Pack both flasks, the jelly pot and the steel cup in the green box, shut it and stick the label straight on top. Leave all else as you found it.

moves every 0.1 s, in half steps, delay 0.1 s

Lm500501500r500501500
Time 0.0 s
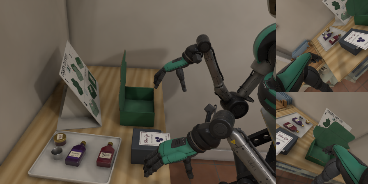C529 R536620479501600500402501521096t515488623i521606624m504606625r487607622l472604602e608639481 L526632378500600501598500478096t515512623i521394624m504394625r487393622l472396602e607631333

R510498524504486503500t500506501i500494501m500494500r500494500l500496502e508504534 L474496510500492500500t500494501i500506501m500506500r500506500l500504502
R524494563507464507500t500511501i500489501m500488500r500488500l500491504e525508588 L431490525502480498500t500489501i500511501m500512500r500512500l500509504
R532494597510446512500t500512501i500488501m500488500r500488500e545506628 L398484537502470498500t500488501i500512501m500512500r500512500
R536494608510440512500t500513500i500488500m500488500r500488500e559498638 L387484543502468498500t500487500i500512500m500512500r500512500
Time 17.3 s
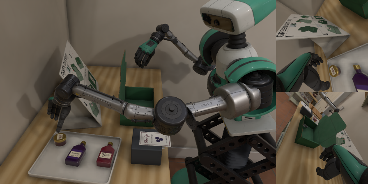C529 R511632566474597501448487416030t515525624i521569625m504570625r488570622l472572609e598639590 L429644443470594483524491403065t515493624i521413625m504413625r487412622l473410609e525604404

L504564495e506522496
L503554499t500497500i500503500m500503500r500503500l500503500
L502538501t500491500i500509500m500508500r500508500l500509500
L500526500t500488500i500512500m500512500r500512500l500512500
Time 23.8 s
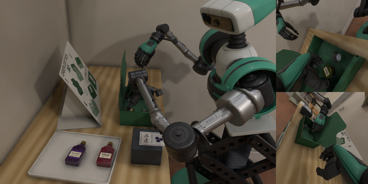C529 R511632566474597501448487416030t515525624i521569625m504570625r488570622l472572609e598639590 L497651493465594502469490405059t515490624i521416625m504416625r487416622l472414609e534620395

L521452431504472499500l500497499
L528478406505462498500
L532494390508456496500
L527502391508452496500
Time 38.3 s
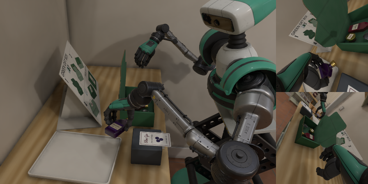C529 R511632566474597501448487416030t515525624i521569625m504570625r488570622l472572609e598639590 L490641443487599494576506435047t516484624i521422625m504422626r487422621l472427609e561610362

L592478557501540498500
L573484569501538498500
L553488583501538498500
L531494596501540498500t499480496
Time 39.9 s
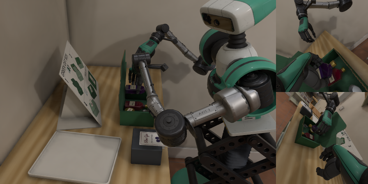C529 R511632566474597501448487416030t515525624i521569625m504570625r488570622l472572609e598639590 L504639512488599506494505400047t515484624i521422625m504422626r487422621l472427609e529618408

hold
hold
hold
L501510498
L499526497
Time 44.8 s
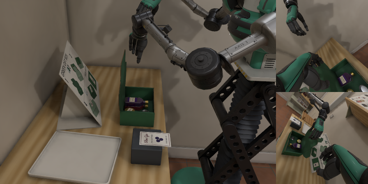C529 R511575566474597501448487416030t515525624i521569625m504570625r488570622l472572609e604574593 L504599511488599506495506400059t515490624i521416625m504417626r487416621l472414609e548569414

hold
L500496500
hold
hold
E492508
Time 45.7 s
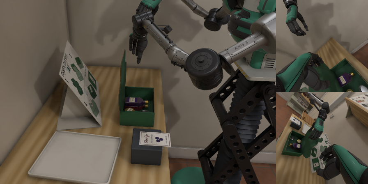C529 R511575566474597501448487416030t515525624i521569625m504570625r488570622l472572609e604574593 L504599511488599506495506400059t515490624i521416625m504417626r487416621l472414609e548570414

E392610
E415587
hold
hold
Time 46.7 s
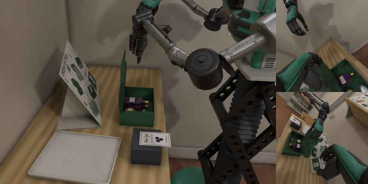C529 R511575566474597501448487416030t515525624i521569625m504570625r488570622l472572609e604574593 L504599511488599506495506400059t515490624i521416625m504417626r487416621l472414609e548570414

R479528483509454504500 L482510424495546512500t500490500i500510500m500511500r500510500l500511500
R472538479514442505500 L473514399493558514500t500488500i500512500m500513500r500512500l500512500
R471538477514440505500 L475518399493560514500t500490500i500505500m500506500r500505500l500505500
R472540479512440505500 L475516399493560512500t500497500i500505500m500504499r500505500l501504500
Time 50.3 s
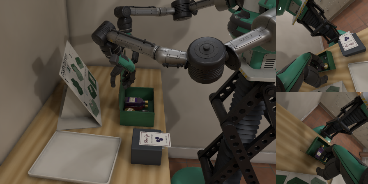C529 R486611525454589497588545487030t515525624i521569625m504570625r488570622l472572609e555559570 L485608459473595518408480466030t515476625i521430625m504431625r487430621l472428609e545559403

R518498499502500555500
R516500498503500557500e566516553
R514500498503500557500e564516545
R514500498503500557500
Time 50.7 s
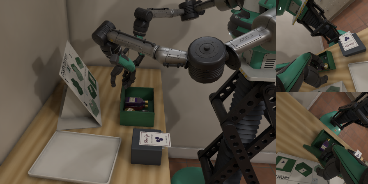C529 R489610525424565498564575487031t515524624i521569625m504571625r488570622l472572609e567562583 L485608459473595518408480466030t515476625i521430625m504431625r487430621l472428609e545558403

R512500499503500551500t500504500i500499500r500495500l500495500
R508500498502500539500t500508499i500497499m500496499
R504500499501500527500
Rt500508498i500496499
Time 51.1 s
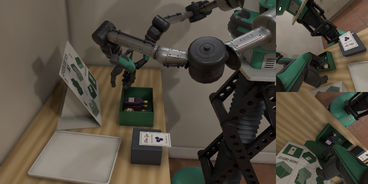C529 R491609524407536499536593488032t516524624i521569625m504574626r487568622l472568609e577564589 L486608459473595518408480466030t515476625i521430625m504431625r487430621l472428609e545558403

R498498501499500498500t500505499i500498500r500498499
R495498503499500482500t500499500i500501501m500498500r500501499l500504500
R489496505499500465500t499493501i500504501m500501500r500505499l500507500
R485498506497502449500t499492501i500505500m500502500r500506500l500508500
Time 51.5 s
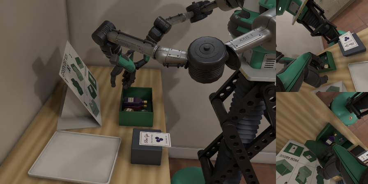C529 R490609524407536498536592488026t516528623i521568625m504571625r487568622l472568609e577564589 L485608459473595518408480466030t515476625i521430625m504431625r487430621l472428609e545558403

R483498507496502437500t500494501i500504500m500503500
R481498507495500433500t500496500
R484498519496498439500m500501500
R489500538497500451500t500501500
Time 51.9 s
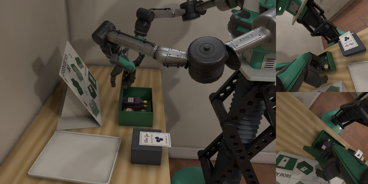C529 R488609526429570498569571487039t515520625i521573625m504574625r487573622l472576609e565561581 L485608459473595518408480466030t515476625i521430625m504431625r487430621l472428609e545558403

R494500555497502459500m500499500
R497500565495502466500
R499502560492506471500t500504500i500496500m500495500r500496500l500496500
R502504547486514477500t501510498i500495499m500498499
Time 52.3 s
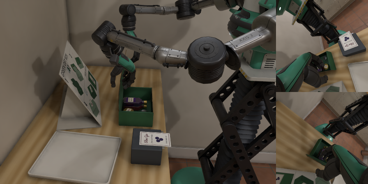C529 R487610535453588496588546485038t515520624i521573625m504573625r487574622l472576609e559558576 L485608459473595518408480466030t515476625i521430625m504431625r487430621l472428609e545558403

R503504534480522480500t500502500i500498500m500499500r500498500l500499500
R506504530477526483500t500507499i500496500m500498500r500499500l500499500
R506504523479524485500t501516496i500491498m500495499
R505504519482520488500t500501500i500499500m500499500
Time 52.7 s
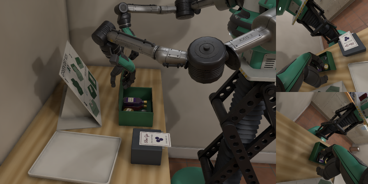C529 R488611543467594489591529469029t515526624i521569625m504571625r487570622l472573609e559558576 L485608459473595518408480466030t515476625i521430625m504431625r487430621l472428609e545558403

R503502512490512492500t500493502i500504501
R502502506495506497500
R500500500
hold
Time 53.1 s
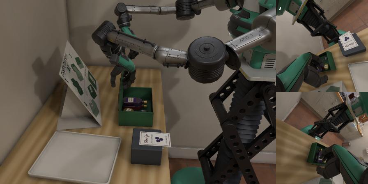C529 R489612546471595484589520458028t515526624i521569626m504569625r487570622l472572609e559558576 L485608459473595518408480466030t515476625i521430625m504431625r487430621l472428609e545558403

hold
R494510491501498504500 L500508506501500502500
R488524485500496506500 L500518515501498504500
R487540483500496506500 L499532521499496504500
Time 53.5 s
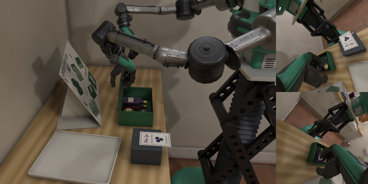C529 R488612545470594484588521458030t515525625i521569626m504569625r487570622l472572609e559559576 L485608459472594518408480466030t515476625i521430625m504431625r487430621l472428609e545559403

R489548489501498504500t500505500i500496500m500498501r500497500l500497500 L498542523500496506500
R494544493t500507500i500494500m500496501r500495500l500495500 L497550521
R497530497i500494500m500495500r500495500l500495500 L498550515501498502500t500497500i500503500m500502500r500502500l500503500
R499514498t500506500i500493500m500494500r500495500l501494500 L498540507t500495500i500505500m500505500r500505500l500505500
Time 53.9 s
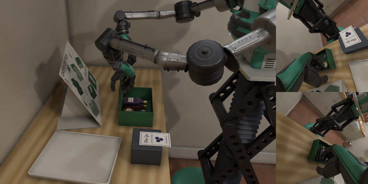C529 R486621543468593484589523460023t515529625i521566626m504568626r487567622l472569609e558561572 L485616464469593517410477464030t515476625i521430625m504431625r487430621l472428609e545562406

Rt500506500i500494500m500494500r500495500l501494500 L499528502t500495500i500505500l500505500
R502500499t499505500i500493500m500494500r500495500l500494500 L500514500t500495500i500505500m500505500r500505500l500505500
Rt499506499i500493499m500494499r500494500l500494500 L500504500t500496500i500505500m500505500r500505500l500505500
Rt500501499i500493499m500494499r500500499l500494500 Lt500495500i500505500m500505500r500505500l501506500
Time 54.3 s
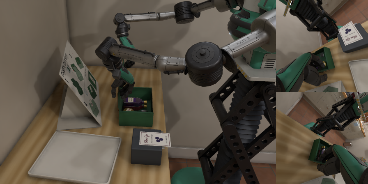C529 R486623542468593484588524460009t515535625i521558626m504560626r487562622l473562609e558562572 L484623465469593517410477463019t515470625i521436626m504436625r487436621l472434609e546564408

Ri500494500m500495500r500501499l500494500 Lt500495500i500506500m500505500r500505500l501506500
Rt500503499i500499500m500501500r500499499l500499500 Lt499495500i500506500m500505500r500505500l500505500
Rt501512497i499497498m500500499r500499500l501498499 Lt499500500i500506500m500505500r501500500l500505500
Rt502520493i499493496m500498498l501498499 Li500506500m500505500r500499500l500501500
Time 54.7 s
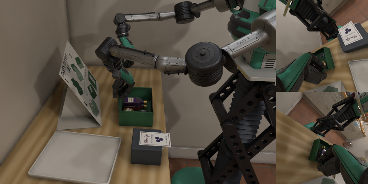C529 R486623542468593484589524460004t515535625i521552626m504556626r487561621l472557610e558562572 L484623465469593517410476463008t515466625i521443626m504443625r487441622l472441609e546564408

Rt503524491i499493495m500495498r501498500 Lt500497499i499503500m500501500r500501499l500501500
Rt503522491i500492495l500499500 Lt501487497i499504498m501501499l500502499
Rt503522492i500489494m501494498 Lt502479493i499507496m501503498r500502499
Ri499487494m501493497r500498499 Lt503477491i499508496m501506497r500502499
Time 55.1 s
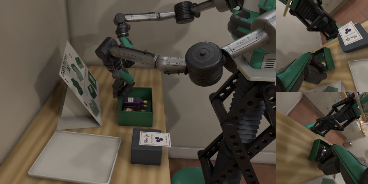C529 R486623542468593484589523460000t515540624i521553626m504556625r488559621l472556609e558562572 L484623465469593517410476464004t515465625i521449625m504444626r487441621l472442610e546564408

Rt502520492l500499500 Lt502480492i499509496m500508496r501503499l501502500
Li499510496
R502498499498506501500 L504498501500494500500
R508498498498516499500l501498499 L509500502502484499500l501502499
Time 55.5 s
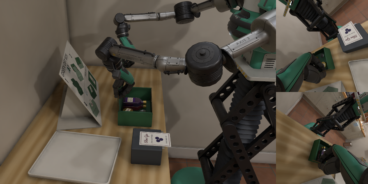C529 R486623542468593484589523460000t515540624i520553625m504556625r488558621l472556610e558562571 L484623465469593517410477464000t515461624i520448625m504444625r488442621l472444609e545564408

R517498493495530497500 L518500504506470498500
R525500491493544498500 L524500506510458497500e525520454
R528500488489552499500 L529500509509450496500
R529500486489554497500 L528500511509446496500i500509496l500501500
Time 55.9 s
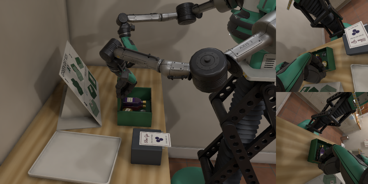C529 R489623541467594488580521444000t515540624i520553625m504556625r488558621l472555609e562564576 L487623466467593514418479447000t515462624i520449625m504445625r488442621l473444609e549566403

R526500483487552497500 L527502516512446497500
R526500481487552499500e556510539 L525502516512446499500
R525502479486552504500e560506540 L527504518513446503500
R525504477487552506500e564506539 L527506522514448507500
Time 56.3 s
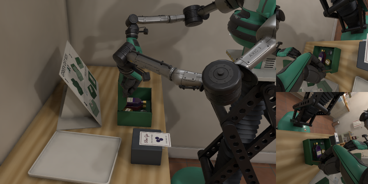C529 R494624538465593493554515417000t514540624i520553625m504555625r488558621l472556609e573568584 L492623468465593508442485420000t515461624i520449624m504445625r488442621l472443610e556571394

R526506474486550510500e567504536 L527508524515450510500
R528510472485550514500 L527512524516450514500
R528512472485546521500 L527516524516452521500
R528516472484544527500t503519492l500499500 L529520525517456524500
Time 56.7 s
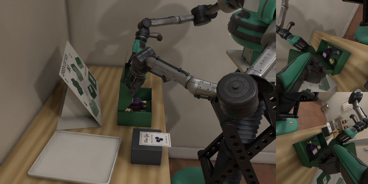C529 R499625534457591499521509403000t514540624i520553625m504555625r488557620l472556609e586568591 L498624473457590503475491404000t515461624i520449624m504445625r488442621l472443610e565576388

R528522474485540531500 L529524523516462531500
R529528478487534537500 L530530519516466535500
R530534482488524542500 L531538515515474542500
R533540485490516548500 L534544512512482546500
